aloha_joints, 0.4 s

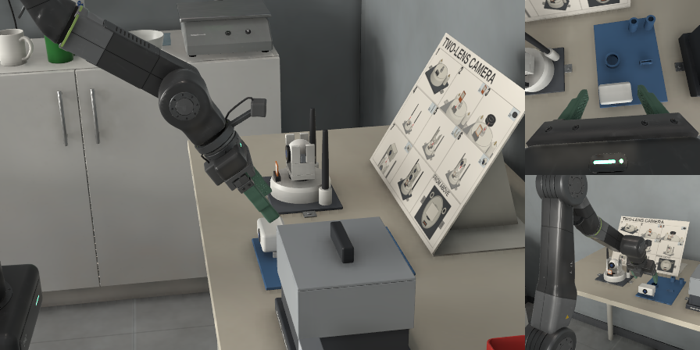R joints -3 23 99 2 24 0, 588 -40 93, 56 4 -83, 4 -100 -2, 85. Torso joints 322. Camera 493 -1344 698, 6 92 -39, 100 -8 -3
[-0.044, 0.410, 1.730, 0.026, 0.411, -0.007, 0.77, 0.322]

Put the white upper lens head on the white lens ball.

[-0.035, 0.409, 1.738, 0.031, 0.396, -0.046, 0.80, 0.322]
